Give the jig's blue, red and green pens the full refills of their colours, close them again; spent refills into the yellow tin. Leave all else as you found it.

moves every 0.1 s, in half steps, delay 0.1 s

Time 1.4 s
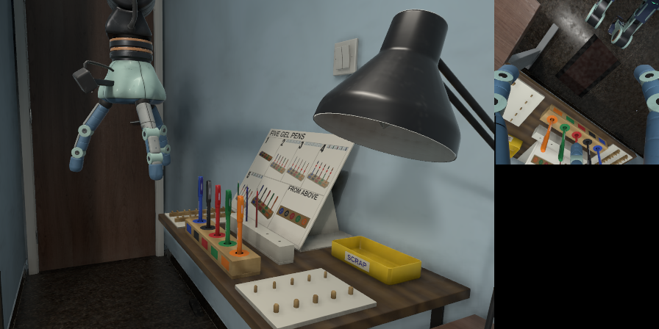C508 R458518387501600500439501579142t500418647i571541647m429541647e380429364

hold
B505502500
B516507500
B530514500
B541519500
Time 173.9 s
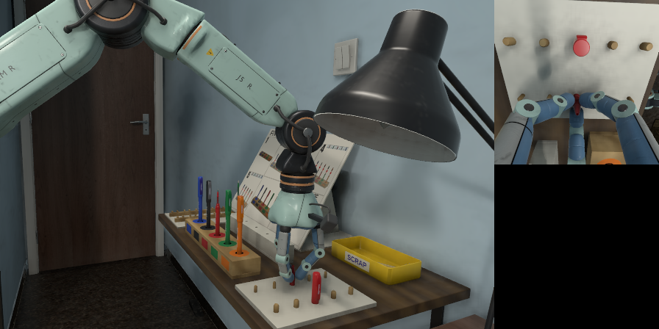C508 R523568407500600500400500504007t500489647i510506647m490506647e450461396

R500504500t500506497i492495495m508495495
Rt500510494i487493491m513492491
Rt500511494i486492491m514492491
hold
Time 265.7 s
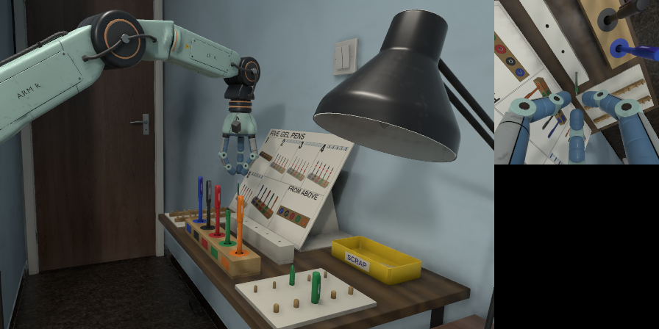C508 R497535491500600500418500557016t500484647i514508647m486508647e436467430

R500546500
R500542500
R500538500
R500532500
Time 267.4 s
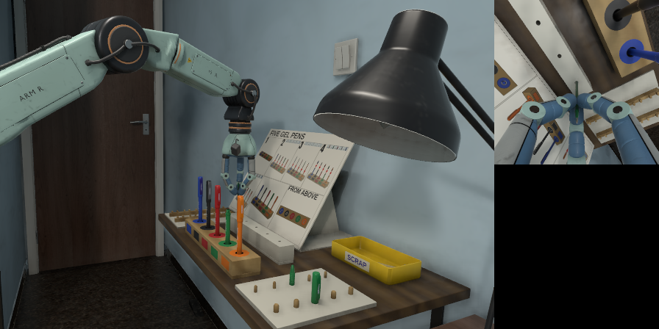C508 R497548491500600500418500557001t500491647i508504647m493504647e437470431

hold
hold
R500468500
R500434496
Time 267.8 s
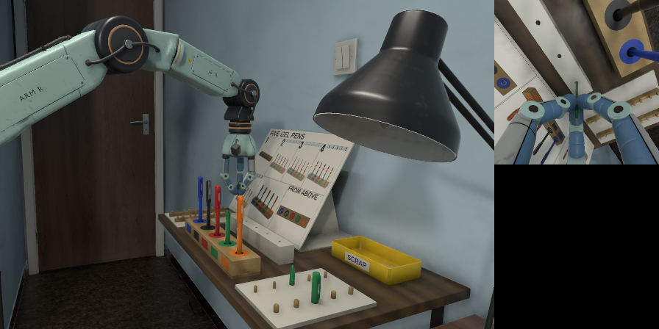C508 R497547491500600500418500557001t500492647i507504646m493504647e437469431

R499412479
R498408456
R496422422
R492442394
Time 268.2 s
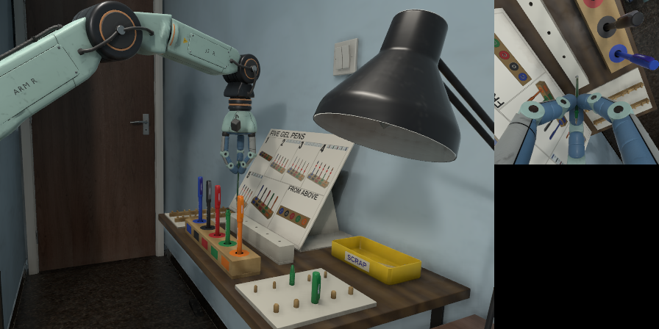C508 R496529484500600500418500557001t500492647i507504646m493504647e432458423

R491456380
R490460376
R490470376
R492480379
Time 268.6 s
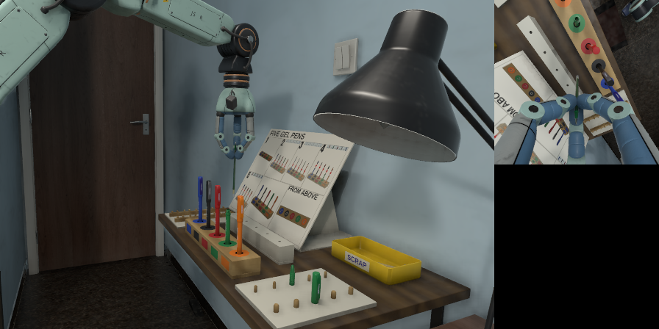C508 R494520461501600501418500557001t500492647i507504646m493504647e425446410

R495490402
R495498432
R499502468i493495496m508496496
hold
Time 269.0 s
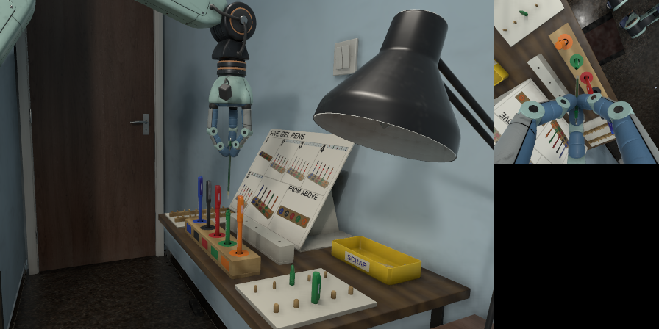C508 R492517439500600501418500557001t500492647i507504646m493504647e418439399

hold
hold
R502512499
R504520500
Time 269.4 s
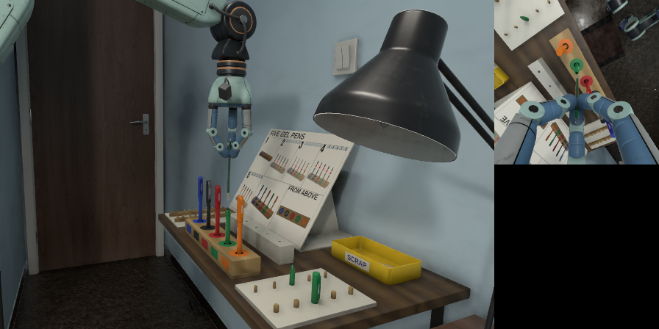C508 R493518439500600500418500557001t500492647i508504646m493504647e418439399

R503516501
hold
hold
hold
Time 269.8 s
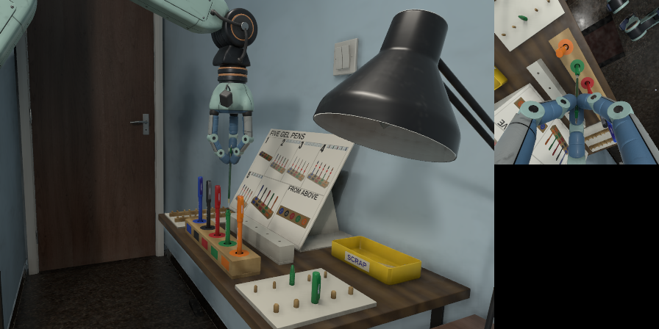C508 R493521439500600500418500557001t500492647i508504646m493504647e419439400

hold
R500502500
R500506500
R500510500
R500512500
R500510500
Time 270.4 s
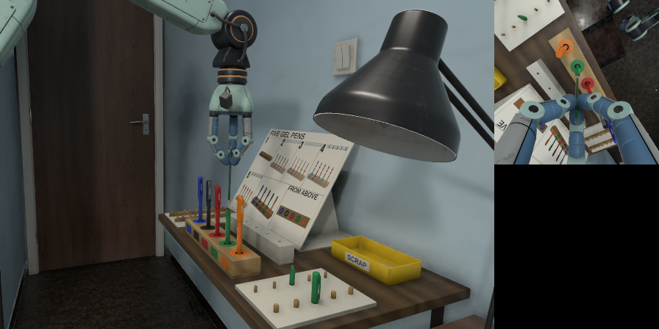C508 R493522439500600500418500557001t500492647i508504646m493504647e419439400

R500508500
R500500500
hold
hold
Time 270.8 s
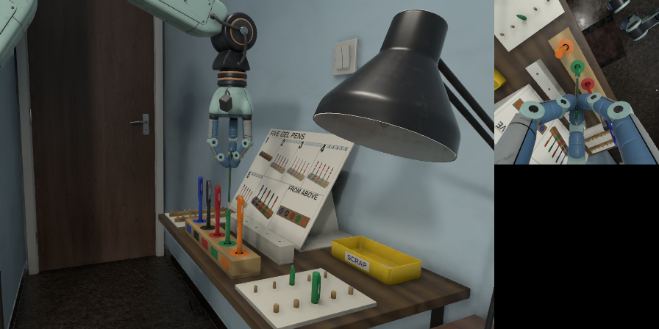C508 R493523439500600500418500557001t500492647i508504646m493504647e419439400

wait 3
R500494500
R500488500
R500490500
hold
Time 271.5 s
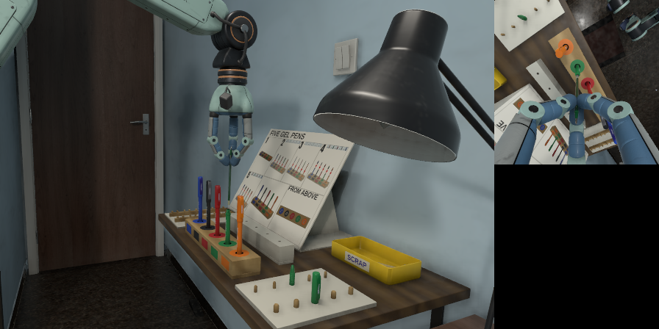C508 R493521439500600500418500557001t500492647i508504646m493504647e419439400

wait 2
R498502501
R499504503i493496496m507495495
R501508502
R500510500
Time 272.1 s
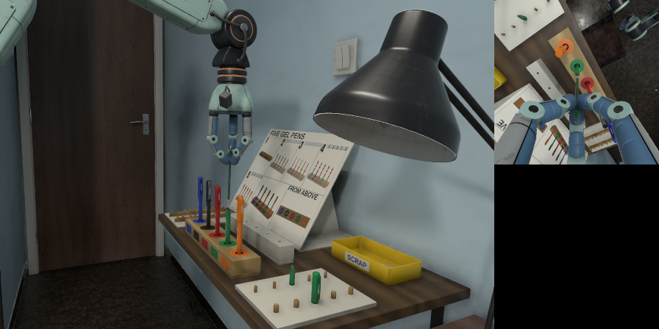C508 R493521439500600500418500557001t500492647i508504646m493504647e419439400

R499512498
R500510500
R500498500
R500498500
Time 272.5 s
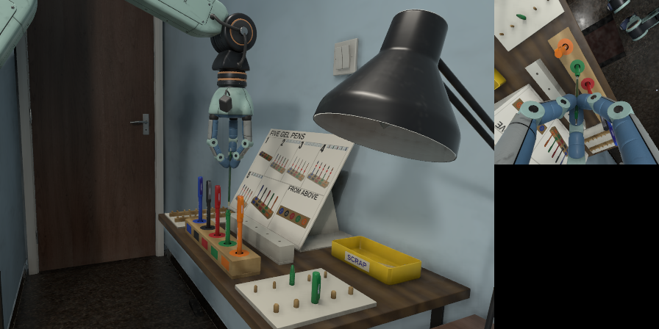C508 R493523439500600500418500557000t500492647i507504646m493504646e419440400

hold
hold
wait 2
R500494500
R500488500
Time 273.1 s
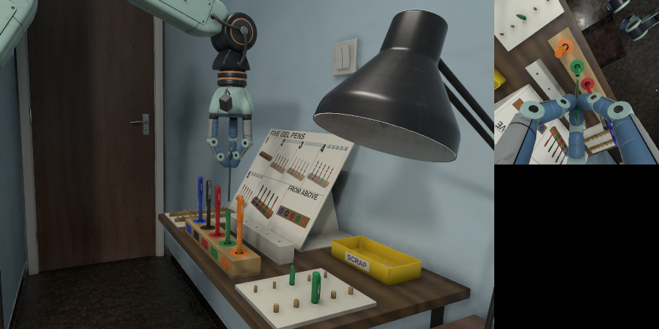C508 R493523439500600500418500557001t500492647i507504646m493504646e419440400

hold
hold
hold
R501498497
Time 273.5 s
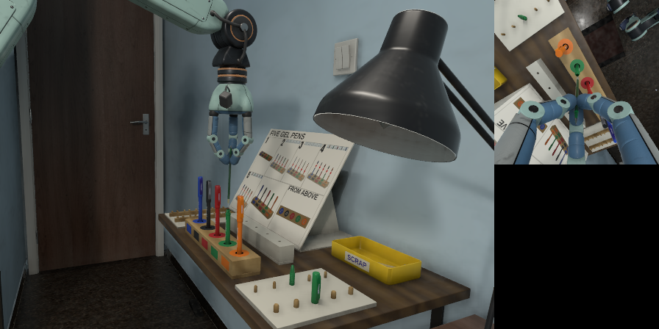C508 R493521439500600500418500557001t500492647i507504646m493504646e419439400

R501498494
R501498494
hold
hold
